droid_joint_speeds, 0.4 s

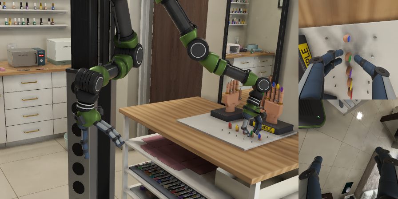R joints 86 -36 125 -10 -90 -86, 142 -372 141, 50 0 -87, 87 0 50, 126, tips 0 -75 146, 12 74 147, -12 74 147. L joints 16 27 43 16 -93 33, 561 348 35, 13 16 -98, -61 -76 -21, 27, tips 0 23 145, 12 -20 147, -12 -22 146. Torso joints 816. Base. Camera 708 -1375 637, -36 89 -27, 92 38 4

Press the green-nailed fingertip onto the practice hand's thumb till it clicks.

[0.00, 0.00, 0.00, 0.00, 0.00, 0.00, 0.00, 0.000, 0.000, 0.000, 0.000, 0.000, 0.000, 0.000, 0.000, 0.000, 0.00, 0.01, -0.03, 0.00, 0.02, 0.00, 0.89, 0.000, -0.014, 0.001, 0.000, 0.014, 0.000, 0.000, 0.015, 0.001, 0.000, 0.000, 0.000, 0.000]
